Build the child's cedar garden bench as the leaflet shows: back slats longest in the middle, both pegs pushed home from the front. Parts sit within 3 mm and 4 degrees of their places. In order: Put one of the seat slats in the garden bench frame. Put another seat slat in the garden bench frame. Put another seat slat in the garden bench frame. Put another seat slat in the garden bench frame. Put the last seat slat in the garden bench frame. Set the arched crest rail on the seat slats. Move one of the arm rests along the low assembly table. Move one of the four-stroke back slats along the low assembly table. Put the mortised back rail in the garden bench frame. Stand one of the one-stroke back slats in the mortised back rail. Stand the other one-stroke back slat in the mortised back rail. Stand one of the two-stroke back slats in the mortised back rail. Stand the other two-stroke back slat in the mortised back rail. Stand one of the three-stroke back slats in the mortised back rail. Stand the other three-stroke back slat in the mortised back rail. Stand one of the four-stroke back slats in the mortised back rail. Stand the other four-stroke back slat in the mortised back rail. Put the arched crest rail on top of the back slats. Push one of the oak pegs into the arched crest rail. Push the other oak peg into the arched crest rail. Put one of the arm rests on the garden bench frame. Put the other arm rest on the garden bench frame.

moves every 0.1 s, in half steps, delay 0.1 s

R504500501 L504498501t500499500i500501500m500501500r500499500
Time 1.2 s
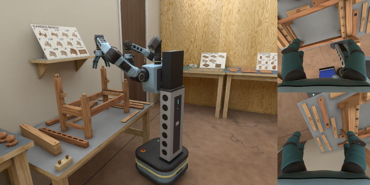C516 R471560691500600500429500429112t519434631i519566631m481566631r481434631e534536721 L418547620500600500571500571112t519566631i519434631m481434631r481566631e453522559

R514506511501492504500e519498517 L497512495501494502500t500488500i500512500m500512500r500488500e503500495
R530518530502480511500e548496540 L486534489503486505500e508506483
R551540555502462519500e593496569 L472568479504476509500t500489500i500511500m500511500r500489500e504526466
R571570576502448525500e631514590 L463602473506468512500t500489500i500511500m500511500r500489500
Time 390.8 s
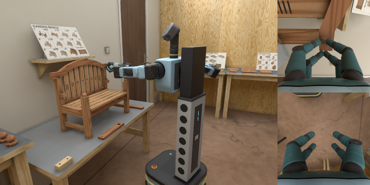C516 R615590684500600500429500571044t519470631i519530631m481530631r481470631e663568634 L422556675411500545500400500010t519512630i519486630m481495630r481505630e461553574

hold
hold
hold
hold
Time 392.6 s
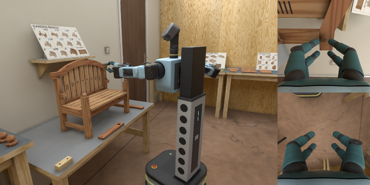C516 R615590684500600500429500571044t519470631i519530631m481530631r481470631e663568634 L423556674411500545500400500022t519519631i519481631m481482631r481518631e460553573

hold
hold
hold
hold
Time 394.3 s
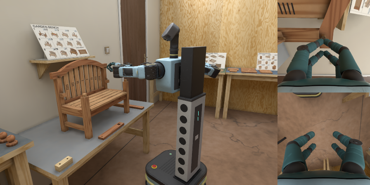C516 R615590684500600500429500571044t519470631i519530631m481530631r481470631e663568634 L425556673411500545500400500000t519505631i519493632m481494631r481506631e460553573

L490500500
L490500500r500494497
L492498500t500496498r500495498
L492498500i500506497
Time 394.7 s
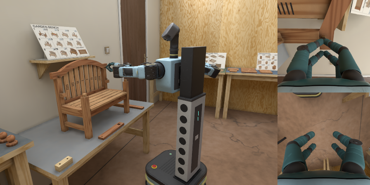C516 R615590684500600500429500571044t519470631i519530631m481530631r481470631e663568634 L424556674411500545500400500000t519505632i519493632m481494631r481506631e460553573

L492498500
L492498500t500497498m500505497
hold
Lt500494497i500509496m500509496r500491496
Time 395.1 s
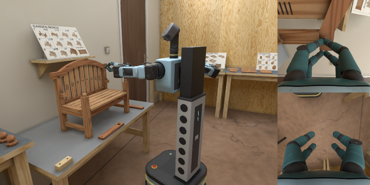C516 R615590684500600500429500571044t519470631i519530631m481530631r481470631e663568634 L422556674411500545500400500000t519505631i519493631m481494631r481506631e460553573

Li500509496
hold
Li500510496
Lt500493498
L511500490t500497499i500506498m500505498r500495498
L531500481t500513502i500490501m500490501r500511501
L545498463499496498500t500525501i500473501m500472501r500528501
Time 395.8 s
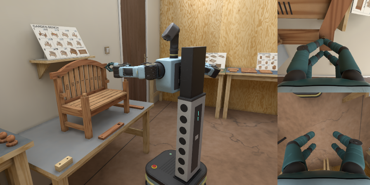C516 R615590684500600500429500571044t519470631i519530631m481530631r481470631e663568634 L423556674411500545500400500000t519505631i519493631m481494631r481506631e460553573

L550496444496488493500t500531500i500467500m500467500r500533500
L520494431495476485500t500524499i500474499m500474499
L470496425498460475500
L444508415504448466500t500506499r500506499
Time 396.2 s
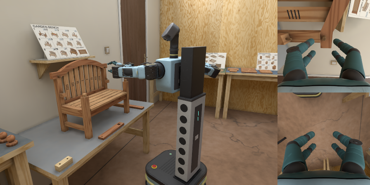C516 R615590684500600500429500571044t519470631i519530631m481530631r481470631e663568634 L429556667409503541497400501054t519535632i519465632m481465632r481535632e458553571

L454526399514440464500
L484542385525440465500
L510550379532440470500
L521548390530448476500
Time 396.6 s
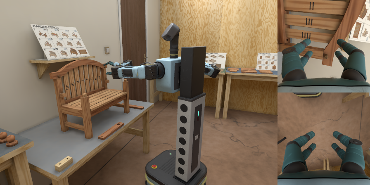C516 R615590685500600500429500571044t519470631i519530631m481530631r481470631e663568634 L422558655403517519482402496065t519541631i519459631m481460631r481540631e458554570

L527540418527460482500e491474488
Re500496502 L525534428522466485500e489408487
L526534424522466487500e493368488
L528540406524458483500e499362479
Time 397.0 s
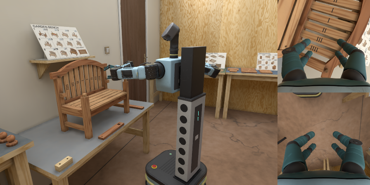C516 R615590684500600500429500571044t519470631i519530631m481530631r481470631e663568634 L426566639404529498473408473066t519541631i519459631m481460631r481541631e456553567

L535548385532452479500e504378474
L542554372536446476500e503404468
L551560368538444476500e499430461
L552558374536446476500e495452458
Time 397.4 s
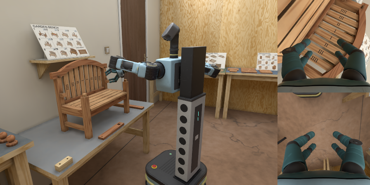C516 R615590685500600500429500571044t519470631i519530631m481530631r481470631e663567634 L431574624409538484472415454066t519541631i519459631m481460631r481541631e456534563

L548550390532452479500e495464460
L543542405527458482500e498464463
L538538416524464485500e501462467
L530530433519470488500e504466474
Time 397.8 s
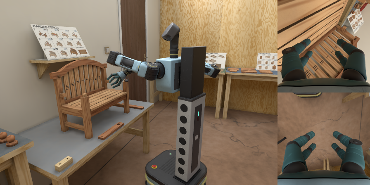C516 R615590684500600500429500571044t519470631i519530631m481530631r481470631e663567634 L439582606419552471478428434066t519541631i519459631m481460631r481541631e455527557

L521520456
hold
hold
hold
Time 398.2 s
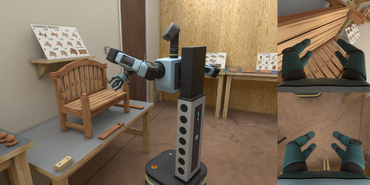C516 R615590684500600500429500571044t519470631i519530631m481530631r481470631e663567634 L443586598426558466483435426066t519541631i519459631m481460631r481541631e455523553

hold
L500498498500500498500
R500492498 L500494498
R500482498e500486502 L500484498e500484500
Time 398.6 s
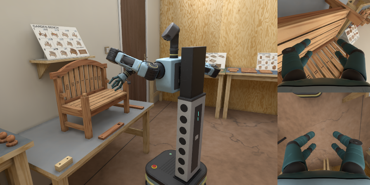C516 R615590684500600500429500571044t519470631i519530631m481530631r481470631e663567634 L443587598427559466483435426066t519541631i519459631m481460631r481541631e455523553

R500468498e500472502 L500470498e500470500
R501454496e500456500 L500454498e500454502
R501442496e500446502 L501442496e500444500
R501430496e499438506 L499430496e500436498
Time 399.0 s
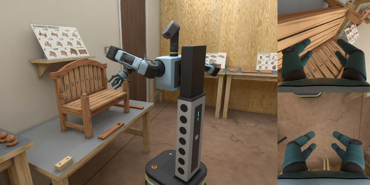C516 R615587685500600500429500571044t519470631i519530631m481530631r481470631e663564635 L443583598427559466483435426066t519541631i519459631m481460631r481541631e455519553

R499428498e499436506 L499428496e500434498
R499428498e501434504 L499428498e500434498
R499434498e500436502 L500434498e500438500
R500436498e500436502 L500436498e500438502
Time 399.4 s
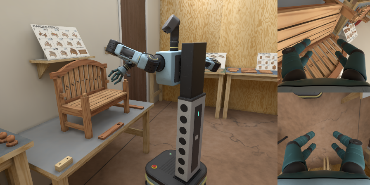C516 R615575685500600500429500571044t519470631i519530631m481530631r481470631e663555635 L443571598427559466483435426066t519541631i519459631m481460631r481541631e455509552

R501438496e500438500 L500438498e500438502
R501436496e500438500 L501438496e501438502
R501440496e500440500 L501442496e501440502
R500440498e500440502 L501442496e500442502
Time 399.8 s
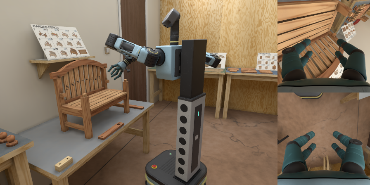C516 R615565684500600500429500571044t519470631i519530631m481530631r481470631e663545635 L443561598427559466483435426066t519541631i519459631m481460631r481541631e455500552

R500438498e500438502 L499440498e500440502
R499436498e500436502 L499436498e500438500
R499438496e500438500 L499438498e500438502
R499438496e500438500 L501438496e500438502
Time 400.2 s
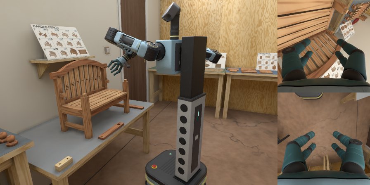C516 R615556685500600500429500571044t519470631i519530631m481530631r481470631e663536635 L443552598427559466483435426066t519541631i519459631m481460631r481541631e455490553

R501436496e500438500 L501438496e500438502
R500436498e500436502 L501436496e500438502
R500440498e500438498 L500442498e500440502
R500450498e501440496 L500452498e499444506
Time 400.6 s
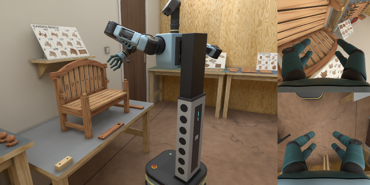C516 R615546685500600500429500571044t519470631i519530631m481530631r481470631e663526635 L443543598427559466483435426066t519541631i519459631m481460631r481541631e455481553

R501464496e501456496 L500466498e501460506
hold
L499490496
hold
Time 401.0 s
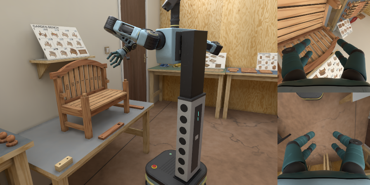C516 R615541684500600500429500571044t519470631i519530631m481530631r481470631e663519634 L443538598427559466483435426066t519541631i519459631m481460631r481541631e455474553

hold
hold
L503500497
L509516488504494501500e503496507
L518534477506490499500e504494509
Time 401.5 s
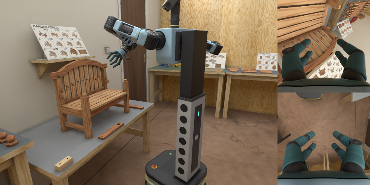C516 R615541684500600500429500571044t519470631i519530631m481530631r481470631e663518634 L443537598427559466483435426066t519541631i519459631m481460631r481541631e455473553

L524548469509486498500e504500511
L527554465509484498500e498510508
L529556464509482498500e493522504
L531560462511482496500
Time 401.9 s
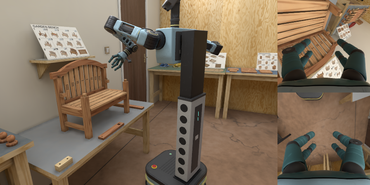C516 R615541684500600500429500571044t519470631i519530631m481530631r481470631e663518634 L446544594429561463488439422066t519541631i519459631m481460631r481541631e456473554

L535574455513478497500
L543590446515474495500
L550610434520468494500
L558624425522462493500
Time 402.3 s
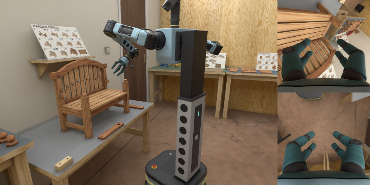C516 R615541684500600500429500571044t519470631i519530631m481530631r481470631e663518634 L452556587435564459497444417066t519541631i519459631m481460631r481541631e454479555

L562634420526458494500
L562640418527456492500
L560642417528454492500
L556644417529454490500e486600454
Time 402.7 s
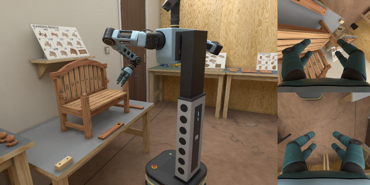C516 R615541684500600500429500571044t519470631i519530631m481530631r481470631e663518634 L461577576446571455514455412066t519541631i519459631m481460631r481541631e451491554

L554644416531454491500e490614428
L550646415531452489500e497624399
L544648416533450489500e508622379
L536650416536446488500e519606367
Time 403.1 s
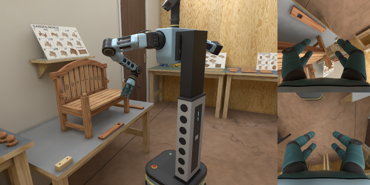C516 R615541685500600500429500571044t519470631i519530631m481530631r481470631e663518634 L470600564461581455535468412066t519541631i519459631m481460631r481541631e449508545

L519648418540444489500e526580371
L501644424544442488500e526548381
L465626440548442487500e521514392
L429604461551442485500
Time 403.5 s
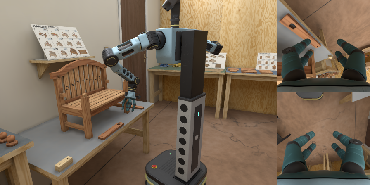C516 R615541684500600500429500571044t519470631i519530631m481530631r481470631e663518634 L474623552479590463559482421066t519541631i519459631m481460631r481541631e452523527

L386576486553444486500
L359558504551448485500
L353550515548454489500
L366548518541462491500
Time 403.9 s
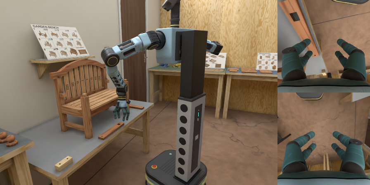C516 R615541684500600500429500571044t519470631i519530631m481530631r481470631e663518634 L459637550495598483579493439066t519541631i519459631m481460631r481541631e454522514

L397550517532472495500
L431548513523482499500
L459536509
L480520508508496502500
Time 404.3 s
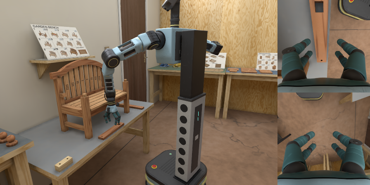C516 R615541684500600500429500571044t519470631i519530631m481530631r481470631e663518634 L444645552501600498588498452066t519541631i519459631m481460631r481541631e455524515

hold
hold
hold
hold
hold
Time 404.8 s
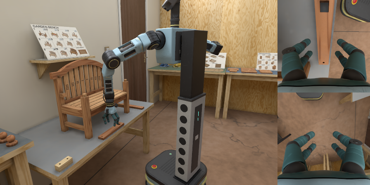C516 R615541684500600500429500571044t519470631i519530631m481530631r481470631e663518634 L442646553500600500588500453066t519541631i519459631m481460631r481541631e455526516

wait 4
L502524500
L504550499
L504564499e512546544
L504562499
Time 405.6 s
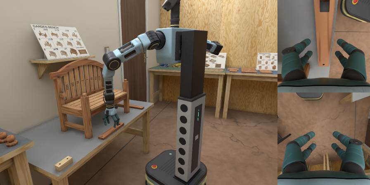C516 R615541684500600500429500571044t519470631i519530631m481530631r481470631e663518634 L442651553500600500588500453066t519541631i519459631m481460631r481541631e456528518

L502552499
L500542498
L500528498
hold
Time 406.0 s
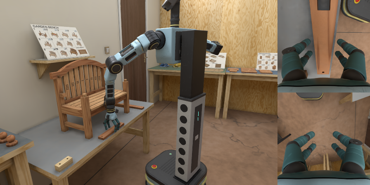C516 R615541684500600500429500571044t519470631i519530631m481530631r481470631e663518634 L442659553500600500588500453066t519541631i519459631m481460631r481541631e458534524

hold
hold
hold
Lt500494500i500505500m500506500r500494500
Lt500488500i500512500m500512500r500488500
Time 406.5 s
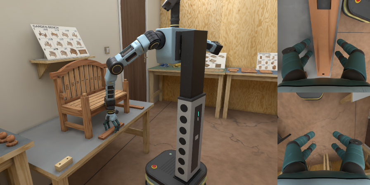C516 R615541684500600500429500571044t519470631i519530631m481530631r481470631e663518634 L442660553500600500588500453066t519541631i519459631m481460631r481541631e459536525

Lt500488500m500512500r500488500
Lt500488500i500512500m500512500r500488500
Lt500495499i500507499m500508499r500493499
Lt500486496i500523493m500523493r500478494
Lt500476491i500537485m500537485r500465486
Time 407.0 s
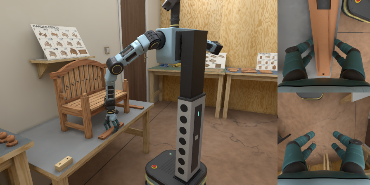C516 R615541684500600500429500571044t519470631i519530631m481530631r481470631e663518634 L442660553500600500588500452046t519530631i519468632m481468632r481531631e459536525

Lt500474490i500540482m500540482r500461483
L502496499i500539483r500462483
L502478499
L502454499
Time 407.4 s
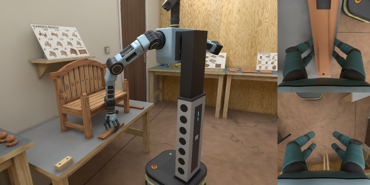C516 R615541684500600500429500571044t519470631i519530631m481530631r481470631e663518634 L442660553500600500588500452043t519529630i519470631m481470631r481529631e459536525

L505426497500502500500
L510404494499508498500
L525380487499518498500
L542360479499530496500
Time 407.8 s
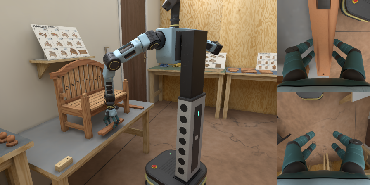C516 R615541684500600500429500571044t519470631i519530631m481530631r481470631e663518634 L443649553500600500587500451043t519529630i519470631m481470631r481529631e456529519

L555346474497544493500
L559338475498554491500
L547332484496564491500
L526328496496570491500
